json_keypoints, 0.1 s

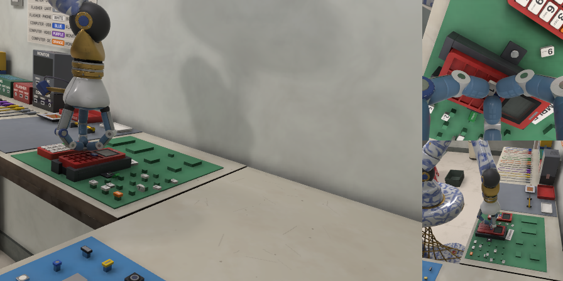R 406 -134 894, -1 -1 -100, 100 -9 -1, 9, tips 0 -12 133, 11 6 132, -11 6 133. Base. Camera -83 -678 1122, 86 45 -24, 49 -86 13
{"arm": {"points": [406.6, -132.8, 1014.5, 391.3, -132.6, 894.6, 420.3, -135.3, 894.4], "thumb": [0.0, -12.3, 132.5], "index": [11.1, 6.2, 132.4], "middle": [-10.9, 6.1, 132.5]}, "base": [0.0, 0.0, 0.000]}

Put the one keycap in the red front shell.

{"arm": {"points": [406.9, -134.7, 1007.3, 396.0, -133.8, 887.3, 415.9, -135.8, 887.2], "thumb": [0.0, -3.4, 126.5], "index": [-0.8, -0.8, 123.4], "middle": [1.1, -0.8, 123.5]}, "base": [0.0, 0.1, 0.000]}
